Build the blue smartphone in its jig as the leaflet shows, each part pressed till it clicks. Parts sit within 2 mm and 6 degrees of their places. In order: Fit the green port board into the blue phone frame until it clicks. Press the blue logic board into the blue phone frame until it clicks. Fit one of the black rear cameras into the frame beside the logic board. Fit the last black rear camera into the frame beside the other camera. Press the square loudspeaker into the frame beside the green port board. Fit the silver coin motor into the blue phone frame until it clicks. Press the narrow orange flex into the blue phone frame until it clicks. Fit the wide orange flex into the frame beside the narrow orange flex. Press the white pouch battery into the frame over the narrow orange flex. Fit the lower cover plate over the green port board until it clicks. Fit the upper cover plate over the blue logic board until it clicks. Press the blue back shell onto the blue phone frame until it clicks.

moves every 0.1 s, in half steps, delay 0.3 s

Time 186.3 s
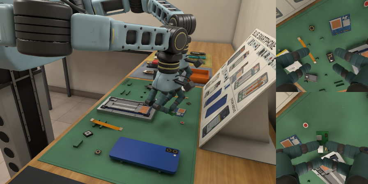C525 R521579384500600500427500432010t519488609i519514609m481507608r481494608e458514343 L535573419499600502427501432044t519530614i519470614m481470614r481530614e502500482

R409492528502394503500
R412496529502396503500e482490476
R412498529501396504500e486494481 L497500500e501500494
R410504530500396503500e488498484 Le501498494
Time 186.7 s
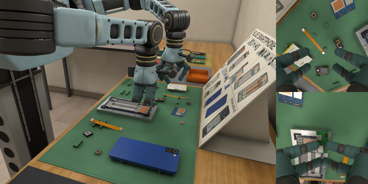C525 R505576390501600500484500401010t519488609i519514609m481507608r481494608e454511335 L534572428500600501416500446044t519530614i519470614m481470614r481530614e500498493

R410506530501394502500e490500487
R416514528501394502500
R427516522502396503500
R442518519502410503500
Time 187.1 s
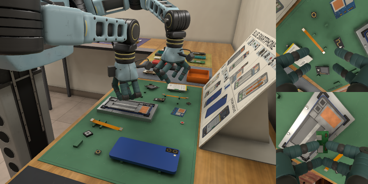C525 R491576394500600500540500408010t519488609i519514609m481507608r481494608e450510330 L534572428499600501416500446044t519530614i519470614m481470614r481530614e500497494

R456520515501428502500
R474522509501456502500
R488522504
R496520501
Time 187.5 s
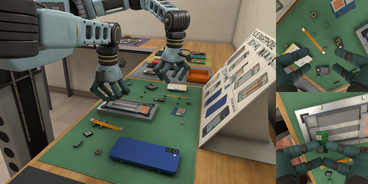C525 R478579399499600501587501450010t519488609i519514609m481507608r481494608e449511329 L534572428499600501416500446044t519530614i519470614m481470614r481530614e500497493

R499514498
hold
R497502500
hold
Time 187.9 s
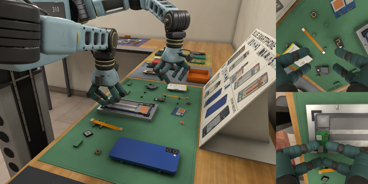C525 R475583400498600501595502468010t519488609i519514609m481507608r481494608e450513329 L534572428499600501416500446044t519530614i519470614m481470614r481530614e500497493

hold
R500500503
hold
R500502503499498498500
R498504501
R498508501
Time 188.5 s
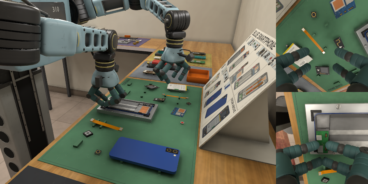C525 R475584400498600501595502468010t519488609i519514609m481507608r481494608e450514329 L534572428499600501416500446044t519530614i519470614m481470614r481530614e500497493

R497508500
R499506498
R499504498
hold
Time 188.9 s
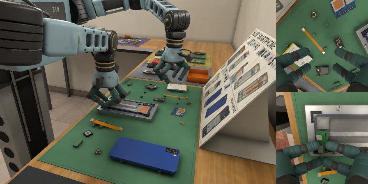C525 R475585400499600500595501469010t519488609i519514609m481507608r481494608e450514330 L534572428499600501416500446044t519530614i519470614m481470614r481530614e500497493

hold
R498500501
hold
hold
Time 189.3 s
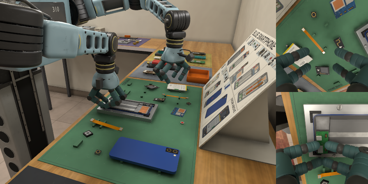C525 R475586400499600500595501469007t519489609i519512608m481507608r481494608e450514330 L534572428499600501416500446044t519530614i519470614m481470614r481530614e500497493

Rr500502499
Rt500498500i500501500m500503500r500496500
Rt500495500i500504501m500509501r500491501
Rt500493501i500506502m500510501r500489501
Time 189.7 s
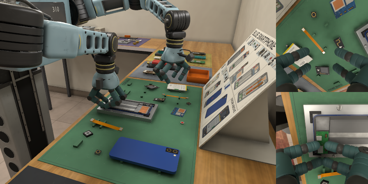C525 R475586400499600500595501469007t519489609i519512608m481507608r481494608e450514330 L534572428499600501416500446044t519530614i519470614m481470614r481530614e500497493

Ri500506502
hold
Ri500505502
hold
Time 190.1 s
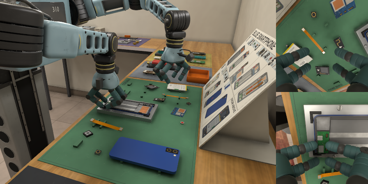C525 R475586400499600500595501469014t519484609i519514608m481515609r481486609e450514330 L534572428499600501416500446044t519530614i519470614m481470614r481530614e500497493

R499498498i500505502
R499494498
R500490500i500505503
R498488501i500501501
Ri500498500
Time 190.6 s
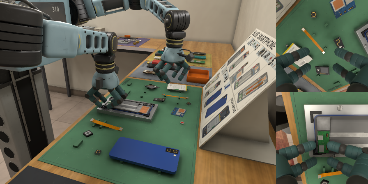C525 R475586400499600500595501469019t519482609i519517608m481517609r481482609e450514330 L534572428499600501416500446044t519530614i519470614m481470614r481530614e500497493

R496494501
Ri500498499
hold
hold
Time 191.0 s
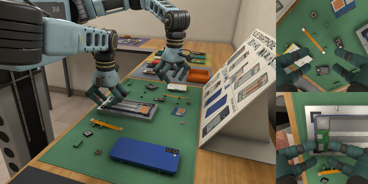C525 R475584400499600500595501469021t519482609i519519610m481517609r481482609e450513330 L534572428499600501416500446044t519530614i519470614m481470614r481530614e500497493

R499498498498502501500t500505500i500495500m500495500r500505500
R499496498496502501500
R500498497491500502500t500505500i500495500m500495500r500505500
R500500497487500502500t500505500i500495500m500495500r500505500
R500502497485500504500t500505500i500495500m500495500r500505500
R500500497485502504500t500505500i500495500m500495500r500505500
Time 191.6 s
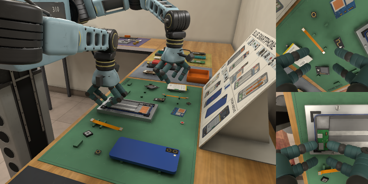C525 R475584400498600499595501468013t519486609i519515609m481514609r481485609e450513330 L534572428499600501416500446044t519530614i519470614m481470614r481530614e500497493

R499500498490502503500t500505500i500495500m500495500r500505500
R499502498491500502500t500504500i500495500m500495500r500505500
R499506498t500502498i500498498m500498498r500502498
R499508498t500502498i500497498m500497498r500503498
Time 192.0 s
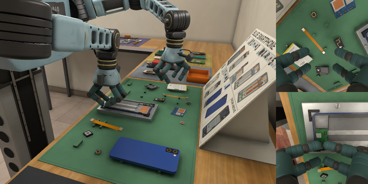C525 R476584399496600491595501468002t519492609i519509609m481509609r481491609e453512334 L534572428499600501416500446044t519530614i519470614m481470614r481530614e500497493

R497512500t500502498
R497514500i500497498m500497498r500503498
R497516500t500503499i500496498m500496498r500504498
R499520498i500496498m500496497r500505497
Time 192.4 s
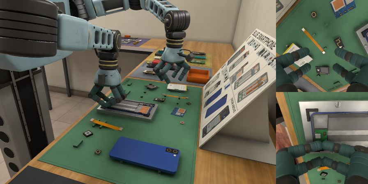C525 R476585399495599487595500468000t519494609i519507609m481506609r481493609e454512336 L534572428499600501416500446044t519530614i519470614m481470614r481530614e500497493

R499524498
R500526497i500496499m500496497
hold
hold
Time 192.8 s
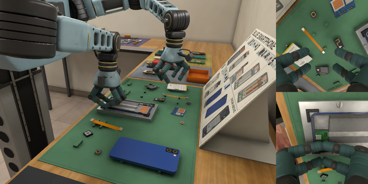C525 R475586399496599488595500468000t519495607i519506607m481506609r481494609e454513336 L533572428500600501416500446044t519530614i519470614m481470614r481530614e500497493

hold
hold
R500512497
R500500497
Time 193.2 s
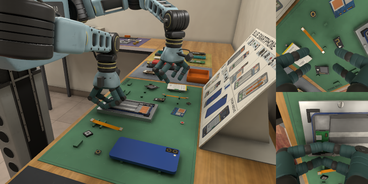C525 R475587399497599489595499468000t519496605i519506606m481506609r481494609e454513335 L533571428500600501416500446044t519530614i519470614m481470614r481530614e500498493

R502486499
R500476497
R499468498
R494464499
R496474501
